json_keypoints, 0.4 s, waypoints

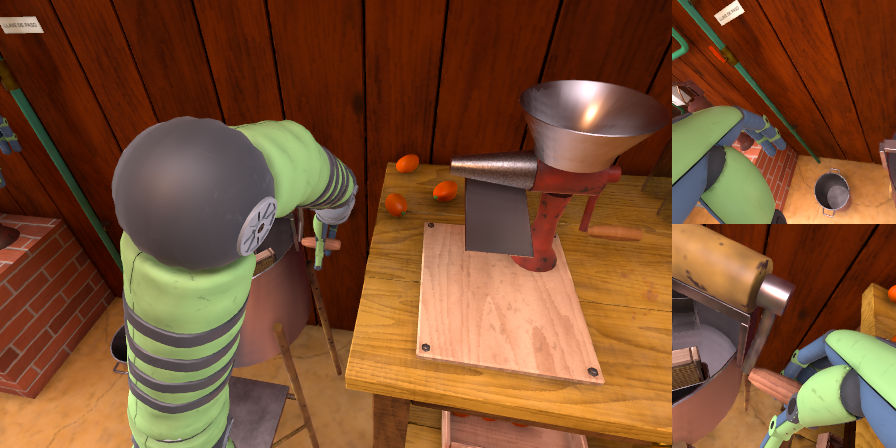R 326 -553 845, -4 24 -97, 79 -59 -18, 38, tips 15 15 147, 23 70 145, 6 67 144. L 569 -70 1112, 0 0 -100, -100 0 0, 118, tips 15 27 141, 23 -110 144, 6 -110 144. Camera -238 -352 1440, 70 -30 -65, -44 -89 -6
{"right": {"points": [330.7, -582.5, 961.4, 303.5, -536.1, 850.3, 349.2, -570.2, 840.0], "thumb": [15.1, 15.3, 146.7], "index": [23.3, 70.1, 144.8], "middle": [5.6, 66.6, 144.1]}, "left": {"points": [569.1, -69.9, 1231.5, 499.7, -69.7, 1111.7, 637.8, -69.6, 1111.3], "thumb": [15.1, 27.5, 140.9], "index": [23.1, -110.2, 143.8], "middle": [6.1, -110.3, 143.7]}}

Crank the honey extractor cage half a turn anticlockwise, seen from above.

{"right": {"points": [301.0, -558.6, 1002.0, 275.1, -513.1, 890.4, 319.3, -545.9, 880.8], "thumb": [15.2, 15.1, 146.8], "index": [23.3, 64.3, 142.7], "middle": [5.6, 66.5, 144.1]}, "left": {"points": [568.7, -69.1, 1231.6, 499.5, -69.1, 1111.7, 637.6, -69.1, 1111.6]}}
